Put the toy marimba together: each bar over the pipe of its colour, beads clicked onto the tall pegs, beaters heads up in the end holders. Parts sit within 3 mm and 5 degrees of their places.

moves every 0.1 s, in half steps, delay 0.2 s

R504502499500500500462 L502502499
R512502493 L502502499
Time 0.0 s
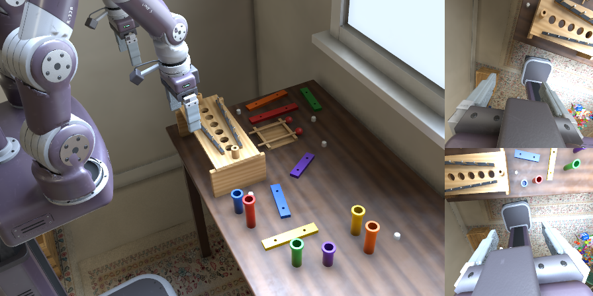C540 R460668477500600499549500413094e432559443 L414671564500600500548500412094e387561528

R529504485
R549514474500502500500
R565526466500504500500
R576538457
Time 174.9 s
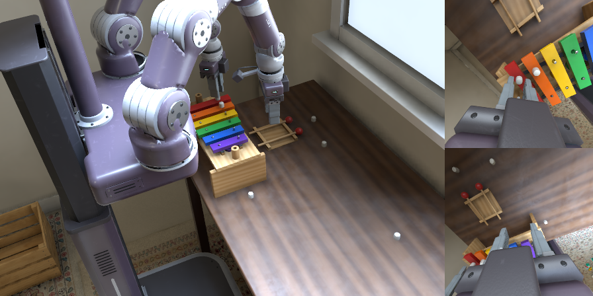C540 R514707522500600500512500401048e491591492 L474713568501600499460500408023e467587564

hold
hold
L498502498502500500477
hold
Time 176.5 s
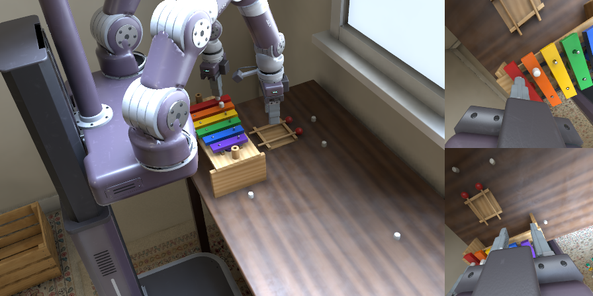C540 R514707522500600500512500401048e492591492 L474714568500600500460500408000e467588563

L498528498
hold
hold
L498516498
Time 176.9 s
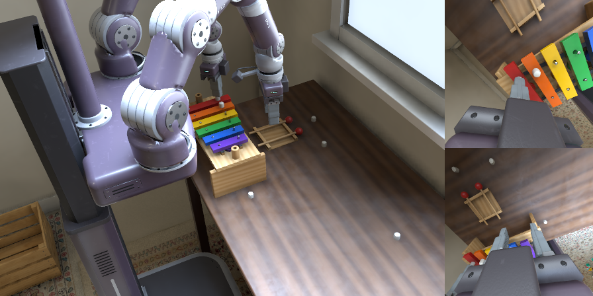C540 R513707522500600500512500401048e492591492 L474714568501600501460501408000e466589563

L498506498
L498504498
hold
hold
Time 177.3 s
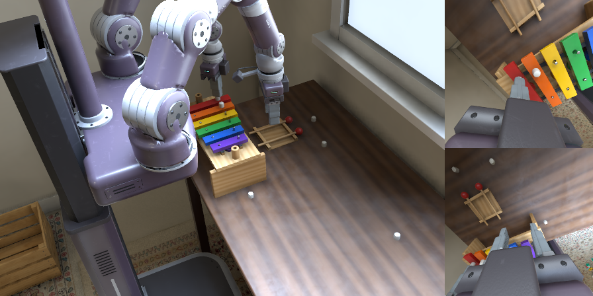C540 R514707522500600500512500401048e492591492 L474714568500600500460500408000e467588563

hold
R498502498500500500488 L498494498
R501502496 L496482499500498500500
R512498486 L490466511500490500500
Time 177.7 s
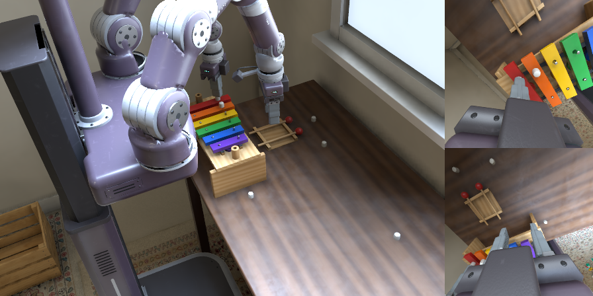C540 R514707522500600500512500401036e492591492 L474714568500600500460500408000e467588563

R524496471 L481458524500480500500
R534504460 L471464536500474500500
R541512453 L465474546500474502500
R548518448 L465480548500474502500
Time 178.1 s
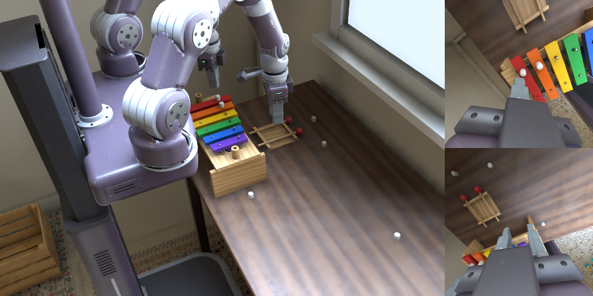C540 R518706517500600500512500401036e494590489 L471706573500600500471501404000e463580566

R559524438 L469486546500476500500
R568530429 L474492541500478500500
R569534423 L482502528500484500500
R569536425 L488508514500490500500
